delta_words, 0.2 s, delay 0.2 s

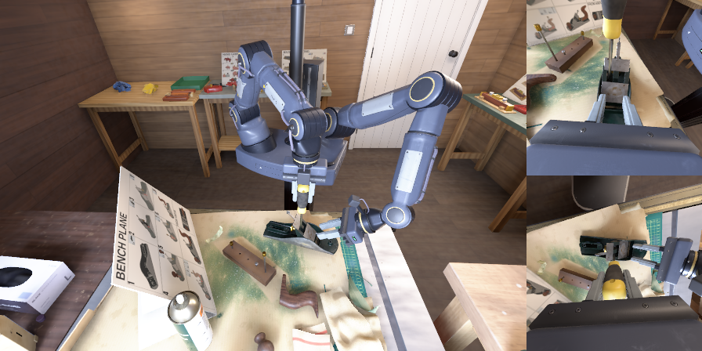R 91 468 522, -1 100 -2, 98 0 -20, 32. L 160 604 511, -77 57 28, 34 0 94, 31. Base. Camera 670, -3 59 80, 100 5 0

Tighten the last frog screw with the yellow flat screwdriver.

R down 3 away 2 cw 34 close 32
